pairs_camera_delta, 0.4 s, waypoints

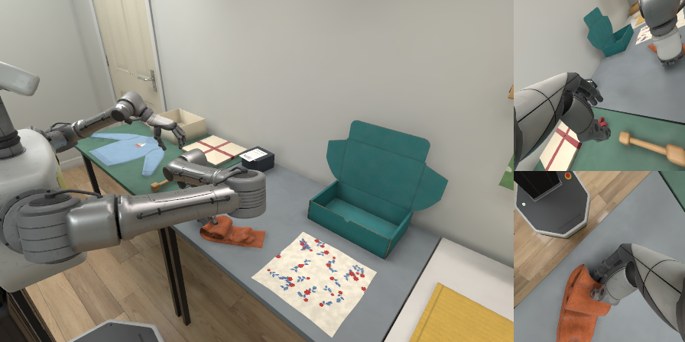R -162 186 1054, 60 80 0, -57 43 70, 12, tips 16 32 135, 25 60 136, 6 62 134, -11 65 131. L -359 -104 1250, 17 85 50, -99 15 8, 56, tips 13 -14 134, 24 -86 135, 7 -87 135, -11 -87 132. Base. Camera 724, 1 -86 -51

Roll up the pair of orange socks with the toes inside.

R: position x=+4 y=+6 z=+0 rotation rx=-0.8 ry=+0.5 rz=-0.9 grip=-12 thumb thumb_x=+1 thumb_y=+10 thumb_z=-1 index index_x=-1 index_y=-9 index_z=-1 middle middle_x=+0 middle_y=-7 middle_z=+1 ring ring_x=+0 ring_y=-8 ring_z=+0 | L: position x=+1 y=+0 z=+0 grip=-1 thumb thumb_x=+0 thumb_y=+0 thumb_z=+0 index index_x=+0 index_y=-1 index_z=+0 middle middle_x=+0 middle_y=+0 middle_z=+0 ring ring_x=+0 ring_y=-1 ring_z=+0 | base forward=+0 left=+0 turn_left=+0.0
